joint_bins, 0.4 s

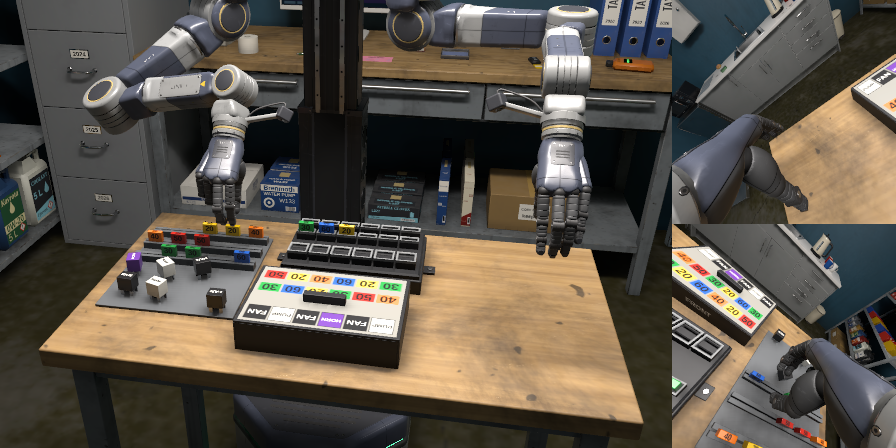R joints 40 58 -93 118 24 -90 70, 437 -86 992, 1 0 -100, 100 2 1, 33, tips 15 23 125, 24 70 125, 7 71 125, -10 40 65, -21 39 59. L joints 76 90 -91 79 88 -52 5, 548 455 1071, 0 -1 -100, -100 -1 0, 96, tips 15 12 123, 21 -106 124, 4 -106 125, -13 -107 122, -28 -104 102. Torso joints 664. Base. Camera 1526 317 1566, -87 -16 -46, -19 98 0

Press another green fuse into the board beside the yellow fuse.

181 130 111 121 137 170 94 87 128 128 128 128 128 128 128 128 128 128 128 128 128 128 128 128 128 128 128 128 128 128 255 128 128 128 128 128 128 128 128 128 128 128 128 128 128 128 128 128 128 128
